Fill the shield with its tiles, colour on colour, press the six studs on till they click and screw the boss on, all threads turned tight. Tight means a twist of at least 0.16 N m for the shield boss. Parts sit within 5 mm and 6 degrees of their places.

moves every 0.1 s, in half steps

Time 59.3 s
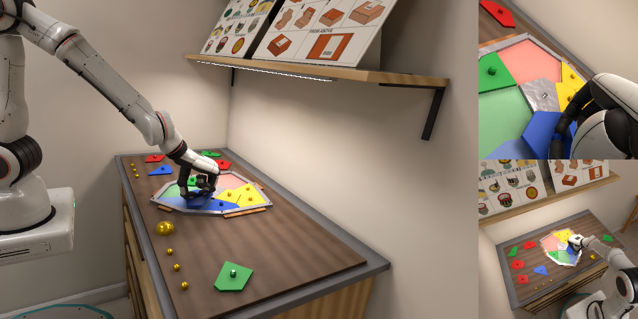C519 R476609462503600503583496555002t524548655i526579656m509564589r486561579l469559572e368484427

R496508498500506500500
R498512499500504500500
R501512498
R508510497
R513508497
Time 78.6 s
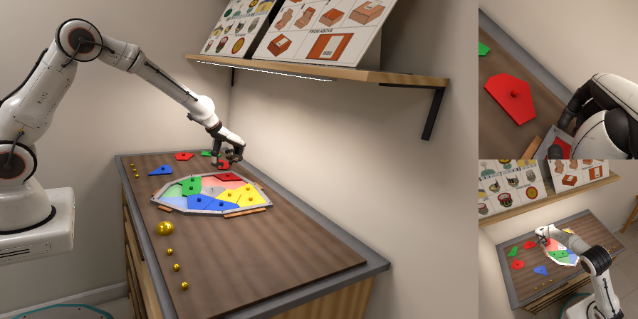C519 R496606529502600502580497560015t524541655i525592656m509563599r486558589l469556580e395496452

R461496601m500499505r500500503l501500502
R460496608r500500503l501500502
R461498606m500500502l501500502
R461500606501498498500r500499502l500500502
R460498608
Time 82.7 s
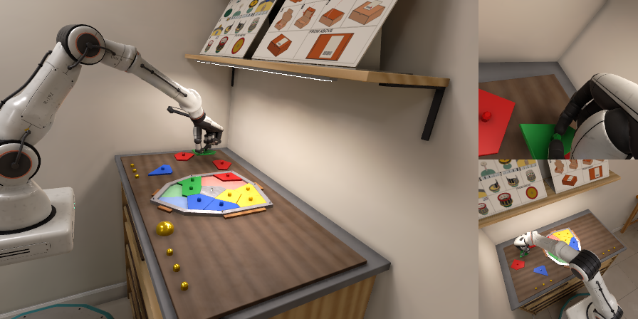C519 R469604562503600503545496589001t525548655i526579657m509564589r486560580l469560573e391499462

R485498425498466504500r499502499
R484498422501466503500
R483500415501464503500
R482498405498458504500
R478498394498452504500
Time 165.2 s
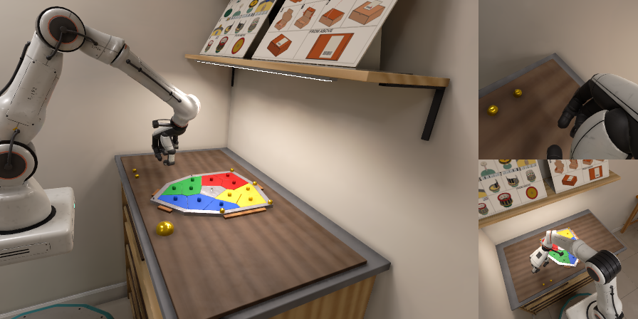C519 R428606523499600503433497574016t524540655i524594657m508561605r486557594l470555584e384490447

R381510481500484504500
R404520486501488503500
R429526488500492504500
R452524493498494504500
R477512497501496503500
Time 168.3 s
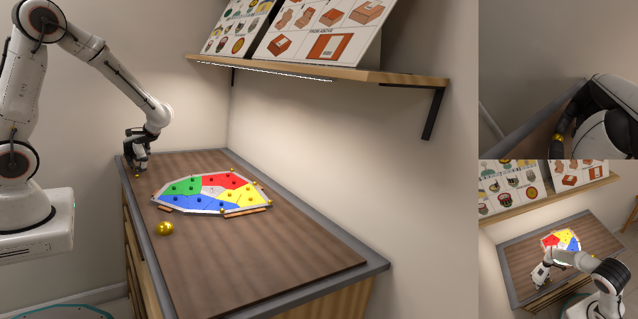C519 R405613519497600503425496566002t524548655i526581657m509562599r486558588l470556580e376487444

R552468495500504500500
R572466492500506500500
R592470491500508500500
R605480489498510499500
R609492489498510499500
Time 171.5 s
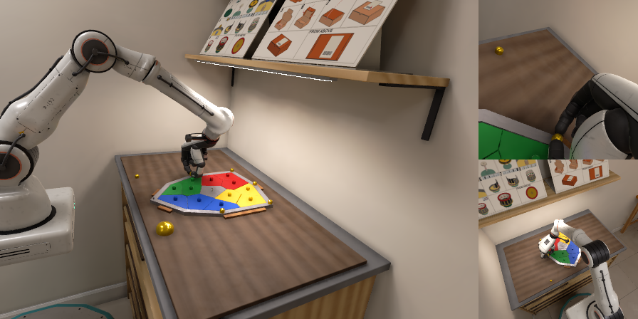C519 R462612514498600503438496578001t525548655i526580657m509562598r485558587l469556579e406502449

hold
hold
Rt500501500i500499500
R499496497t500500499i500499500
R499494497t500499500i500501500
R498494499t500498500i500502500
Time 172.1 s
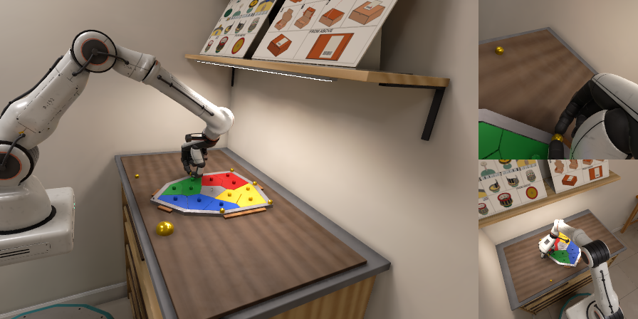C519 R462612514498600503438496578003t525547654i526581657m509562598r485558587l469556579e406502449

R500490500t500498500i499503499
R503486499t500497500i499503500
R503484499t500499500i499505500m500500503r500500502l500500502
R500486500t500501500r500500503
R500490500i500502500m500500503l501499503
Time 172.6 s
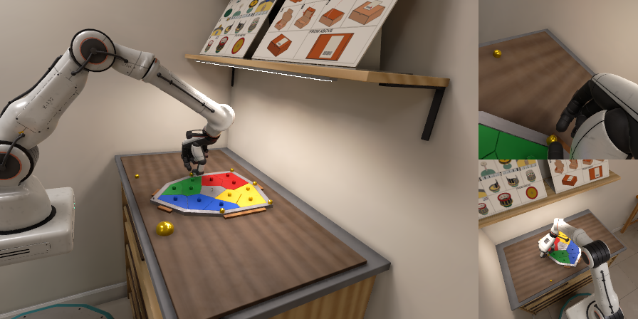C519 R463609514498600503438496578008t524545655i525587657m509562601r486558589l469556581e405502449

Rm500500503r500500503l501500502
R499498497m500500503r500500503l501500502
Rm500500503l501500502
Rr500499502
R498498499
Rt500505500i501494500r500500501
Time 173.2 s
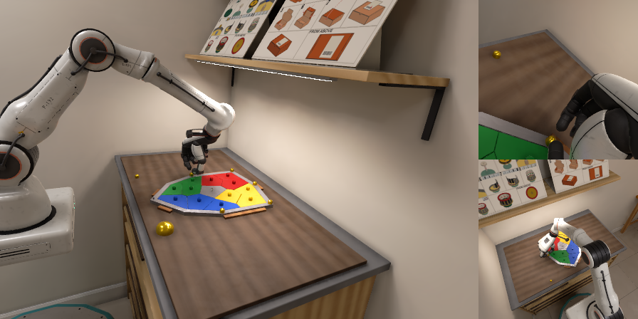C519 R463608514498600503438496578006t525546654i525587657m509561605r486557594l470556584e405501449

R498500499
Ri500494499
R498500499t500503500i500494499
R498500499
R498502499t500503500i501495500
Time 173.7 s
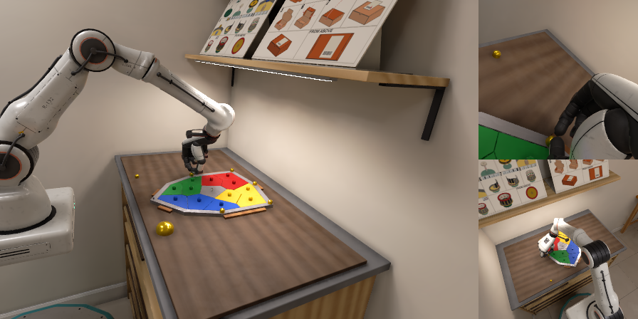C519 R463609514498600503438496578000t525553655i526578657m509561605r486557594l470556584e405502449

R499502497t500504500i501495500
Rt500504500
R499502497t500504500i500498500
R498506499t500501500
R498514499t501508496i501491495m500501499r500500498l500500499
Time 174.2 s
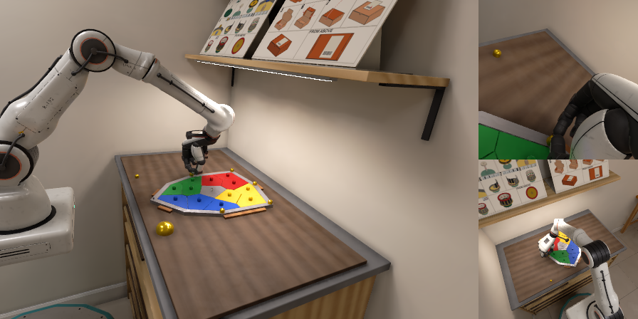C519 R463610514498600504438496578000t524556655i527575657m509561605r486557594l470556584e405502449

R498522499t503519489i504481488m500500496r500500496l500500496
R499526497t505528482i506473481m500500495r500500496l501500496
R497530496t505528483m500500495r500500496l501501496
R497534496m500500495r500500496l501501496
R497536496m500500496r500501496
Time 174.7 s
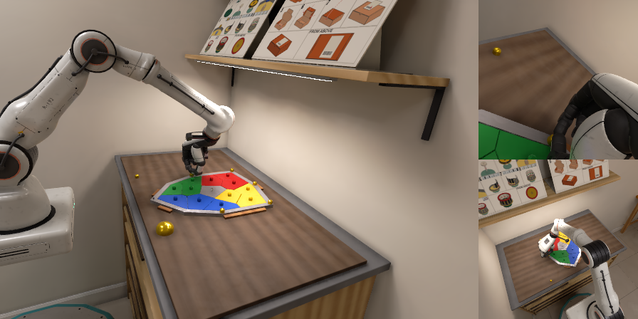C519 R463611514498600504438495578000t525558652i527572653m509562597r486557587l470557578e406502449

R497536496497500501500m500500496r500501496l500501497
Rm500500496r500501496l500501497
R497536496m500500496r500501496l500501497
Rt499499503i499501504m499500511r500499510l500498509
Ri499502504
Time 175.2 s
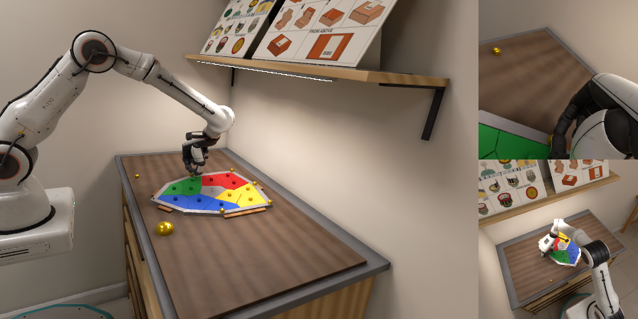C519 R463611514498600503438496579000t525557652i527573653m509561599r486557589l470556580e406502449

R497526496t499490503i498513504
R497506496t500482503i498519503l501500502
R497486496t500476504i497522503
R500472496t500476506i498512501m500500501
R491470495t500494501i499504500
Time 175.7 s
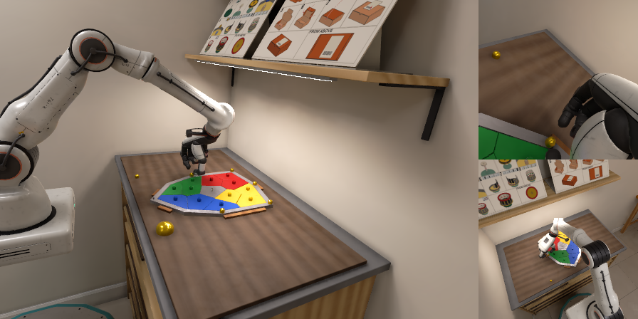C519 R462608514498600503438496578025t524532656i524595657m509562605r486557594l470556585e405502449

R476478494t500504499
R454486492t500507499i500499500
R433494490
R412498488
R391498484t500501500
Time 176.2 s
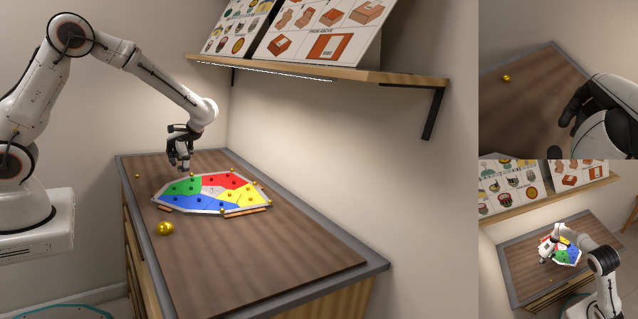C519 R445605512498600503438496578018t524539655i524595657m509562606r486557594l470556585e394494445

R380498483
R379500482
R389508483
R402518485
R422524489
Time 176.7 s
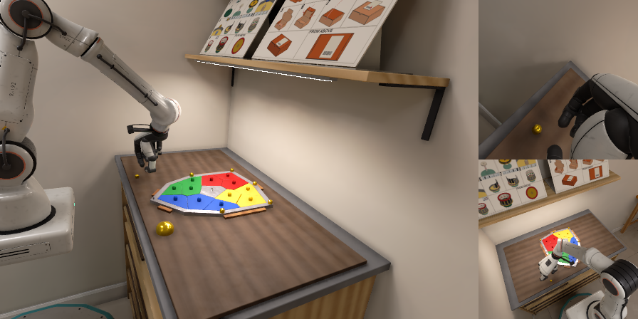C519 R416608508498600503438497578017t524540655i524595657m509562606r486557594l470556585e373485437

R446526492
R470520493
R488508496
hold
hold
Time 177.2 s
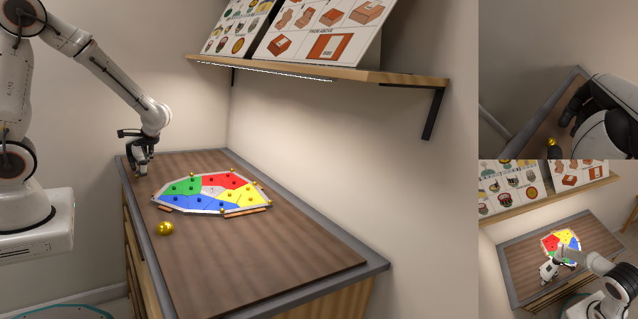C519 R410612507498600503438496578017t524540655i524595657m509562606r486557594l470556585e370485436

hold
hold
R500510496t500501500i500499500
R498520495t500504500i500496500
R500524496502500501500
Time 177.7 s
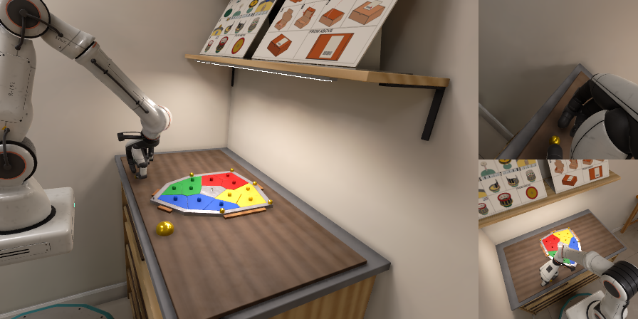C519 R410614507497600503438496578015t524541655i524594657m509562606r486557594l470556585e372485437

R501520498t500503500i500496500
R501512498t500502500i500496500
hold
Rt500502500i501496500
R498502499t500502500i501496500
Rt500502500i500496500
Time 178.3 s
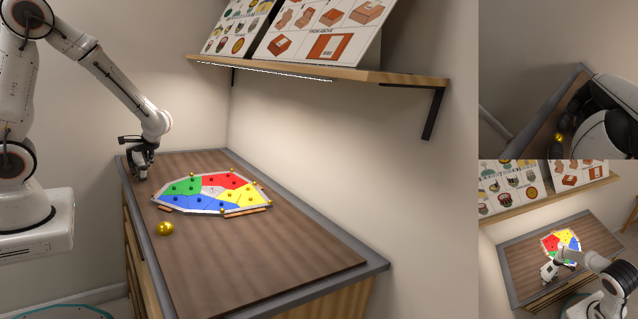C519 R410616507497600503438495578008t524546654i525588657m509562605r486557594l470556585e374486438

Rt500503500i500496500
Ri500496500
Rt500503500i500495500
Rt500496500i499505500
R499500497t500490500i499511500
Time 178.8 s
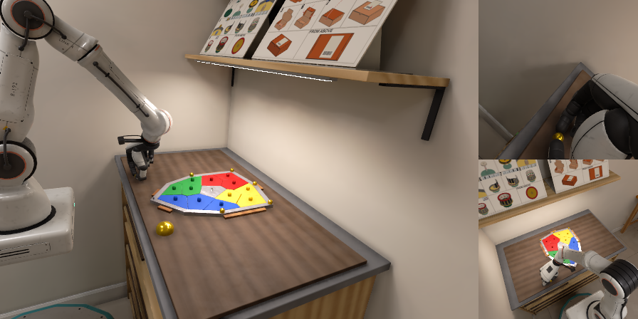C519 R410616507497600503438495578002t524549654i525583656m509562605r486557594l470556585e374486438

R499498497t500489501i498513500
R501496498t500491501i499509500
R501494498t500495501i500501500
R501486498i500497500
R499476497t500503500
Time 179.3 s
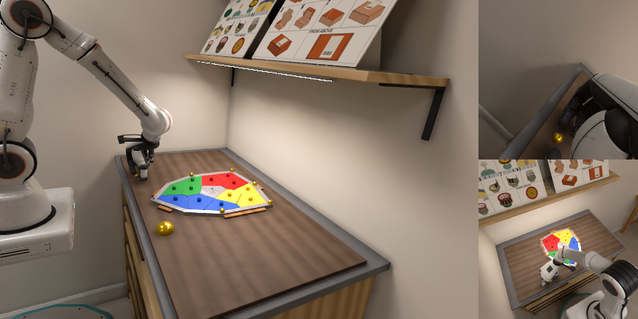C519 R410615507497600503438495578021t524536655i524595656m509562606r486557594l470556585e373485437

R498470499
R500472500t500504500
R499490502i500499500
R498508499
R498512499
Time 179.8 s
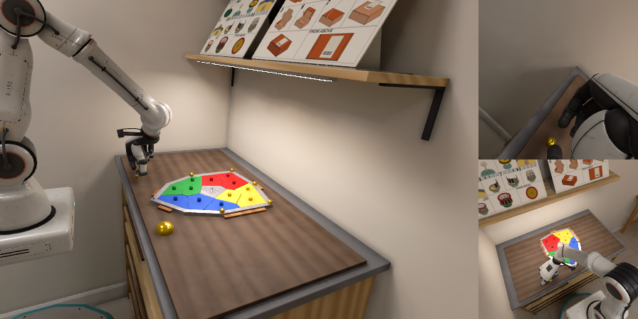C519 R410611507497600503438496578016t524540655i524594656m509562606r486557594l470556585e370485436

hold
hold
hold
R499508497t500503500i501495500
R498518499
R500522500t500503500i501495500
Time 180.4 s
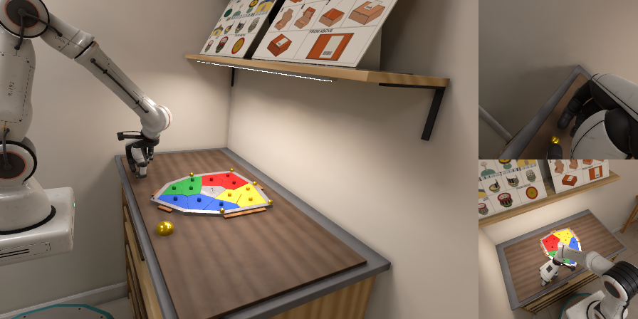C519 R410614507497600503438495578012t525543655i525590657m509562606r486557594l470556585e372485437

R500520500t500503500i500495500
R499512497i500495500
R499504497501500498500t500503500i500495500
Rt500503500i501495500
R498502499t500503500i501495500
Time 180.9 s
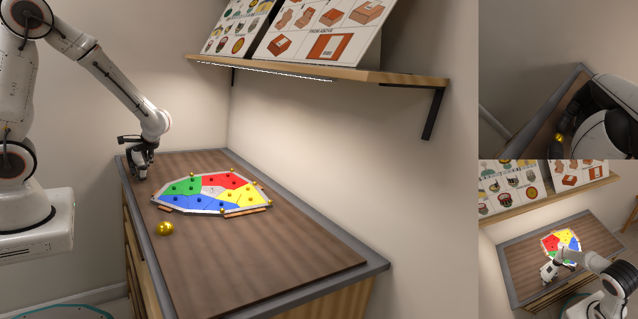C519 R410616507498600504438496578005t524547655i526584657m509562606r486557594l470556585e373485438

Rt500503500i500495500
R499500497t500499500i500499500
Rt500501499i500499499m500500499r500500499l500500499
Rt500502499i500498499m500500495r500500496l500500496
Rt500503499i500497499
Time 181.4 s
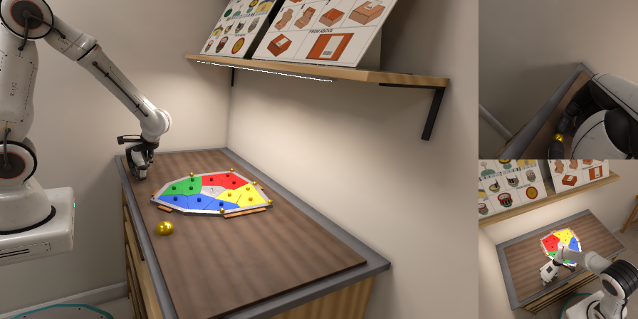C519 R410616507498600504438496578002t524548654i526581656m509562604r486557592l470556583e373485438

R501492498m500500495r500500496l501501496
R502484496t500503499m500500496r500500496l501501496
R510476485500502500500m500500496r500501496
R518472469500506500500m500500496l500501497
R533468449500510500500t501503499i501497499m500501497r499501498
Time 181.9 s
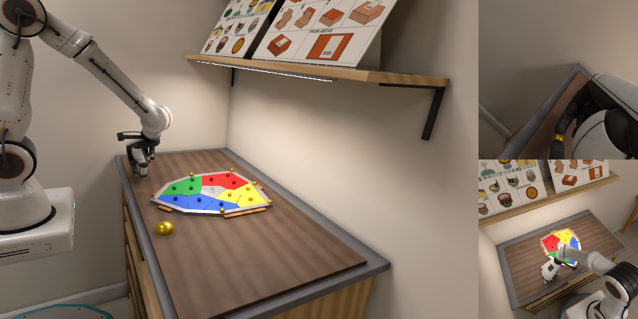C519 R411613505498600504439496579002t524548654i526580656m509562597r486557586l470557578e370485435

R545466431500514500500r499502498
R559472411499518502500
R568482398497522501500
R574494392497524501500
R571502393497522501500
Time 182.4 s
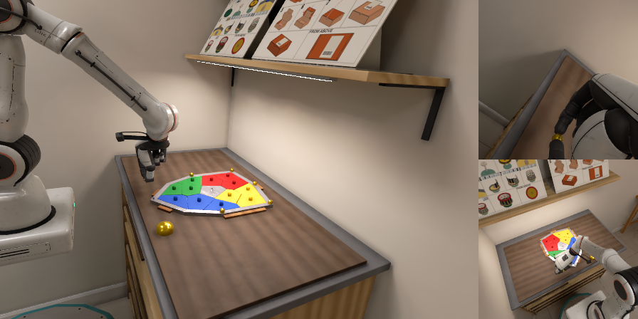C519 R428606481498600506455494589002t524548654i526580657m509563595r486559584l470558576e368484429

R564508402496520500500
R553512419496516500500
R539518441496512500500
R526518462496508498500
R512512481
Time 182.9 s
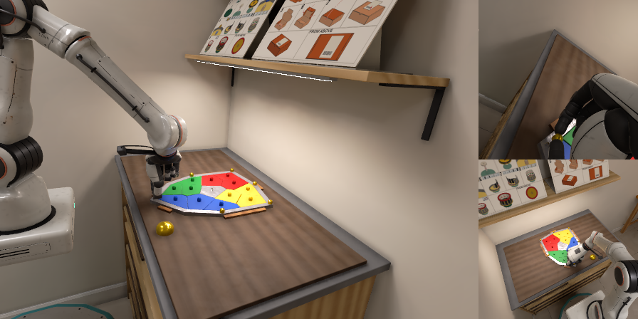C519 R441609461498600506468494595002t524548654i526580657m509563595r486559584l470558576e376485426

hold
hold
R498498499
hold
R492500498
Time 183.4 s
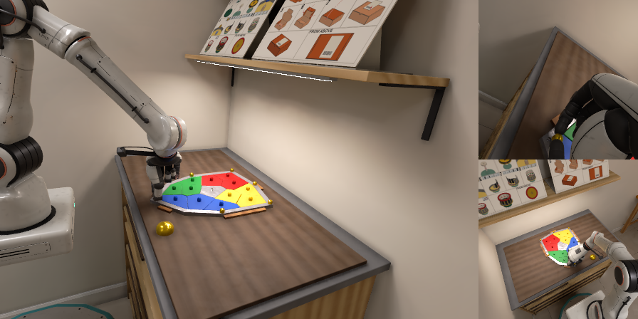C519 R441610461499600505468495595002t524548654i526580657m509563595r486559584l470558576e376485426

R486504497498500499500
R488504496
R495504497
R498504499
R500506500
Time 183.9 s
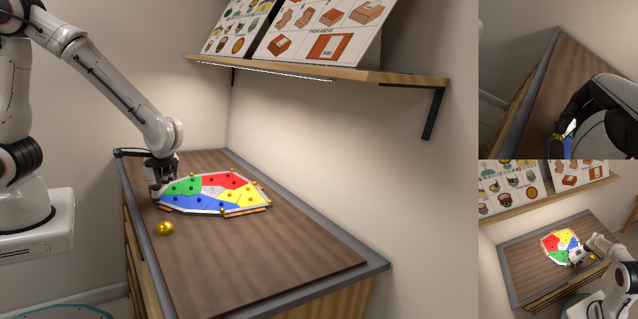C519 R439611460499600504468496595002t524548654i526580657m509563595r486559584l470558576e374485426

R500506500
R500506500
R498504499
hold
Rt500503500r500501499
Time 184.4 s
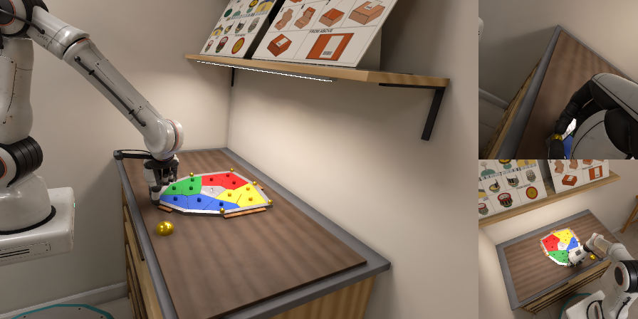C519 R439612460499600504468496595001t525549654i526580656m509563595r486559584l470558576e375485426

Rt500502500i500498499
Rr500500501
Rt500501500i500499500r500499500
R500498500t500499500i500501500
R500496500t500498500
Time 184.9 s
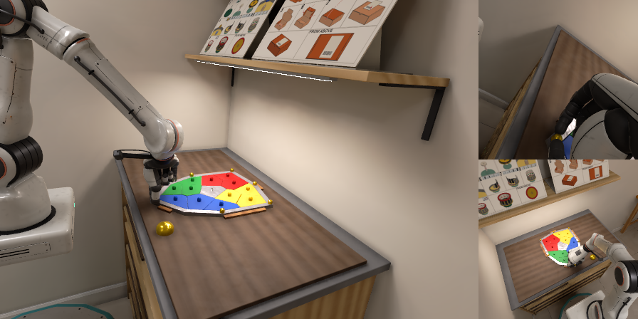C519 R439612460499600504468496595002t524549654i526581657m509563595r486559584l470558576e375485426

R500496500t500497500i500502500
R501492498t500497500i500503500
R503486499i499506500m500500503r500499503l500499502
R503482499t500501500m500499507l499500504
R500484500t500501500m500499508l500500504
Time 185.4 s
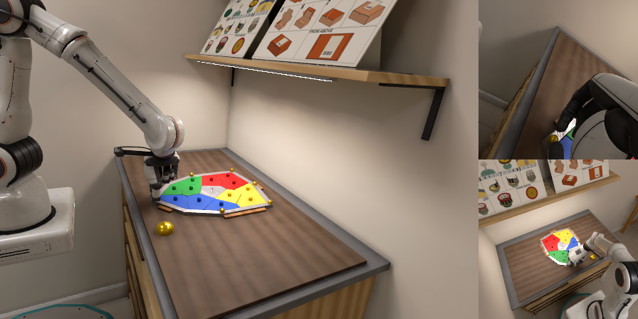C519 R440609460499600504468496595008t524545654i525587657m509562598r486558586l469557578e374485426

Rm500499505r500500503l500500504
Rm500500503
Rm500500503r500500503l501500502
R500498500r500500503l501500502
Rt500503500i500497500r500500504l501499502
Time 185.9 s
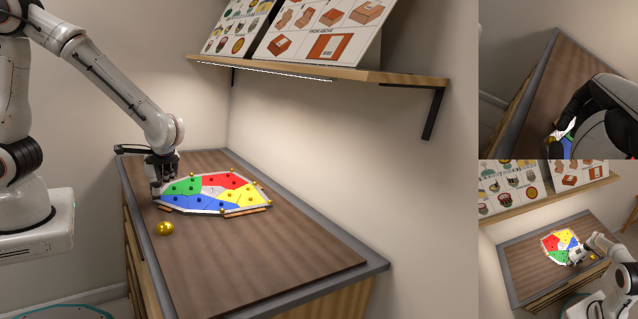C519 R440608460499600504468496595007t524546654i525588657m509561605r486557591l469557583e373485426

R500500500t500505500i500495500
R500502500499500502500i500495500
Rt500503500i501495500
Rt500502500i501495500
R498502499t500503500i501494500
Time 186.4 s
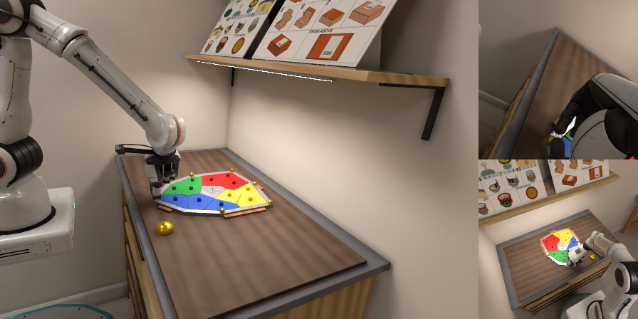C519 R440609460498600503468496595000t524552654i526581657m509561605r486557594l470556584e374485426

Rt500503500i500494500
R498502499t500504500i500495499
R498502499t500504500
R500506500t500504500i500498500
R500510500t500501500i500499500
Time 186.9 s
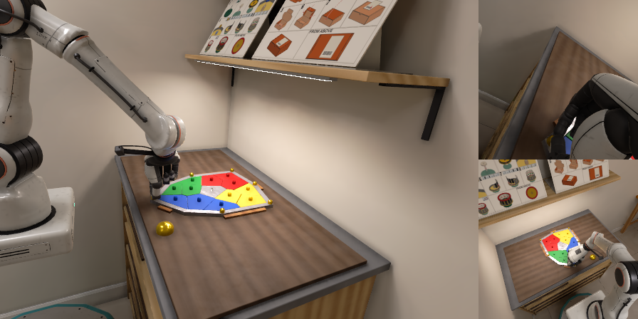C519 R440610460498600504468496595000t524556655i526575657m509561605r486557594l470556584e375485426

R498516499t501510495i502489494m500501498r500500498l500500499
R498524499t504521487i505479486m500500496r500500496l500500496
R499530497t505528482i506472480m500500495r500500496l501501496
R500532496i506473481m500500495r500500496l501501496
R500532496t505526486i506474484m500500495r500500496l501501497
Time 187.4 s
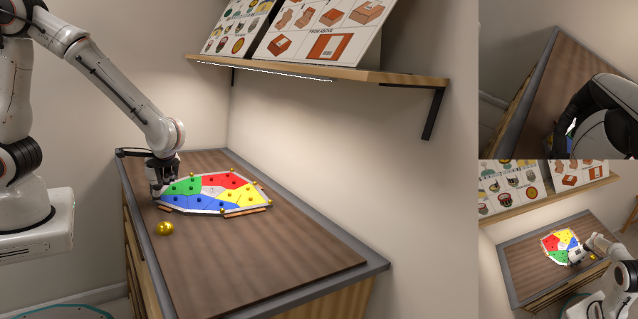C519 R440611461498600504469496595000t525559651i527573653m509562600r486557589l470557580e376485426

R499534497m500500496r500500496l501501497
Rt500495504i499502504m499500508r499500506l500498506
Rt500498504i500501504
Ri499501504
Rt500497505r500500502
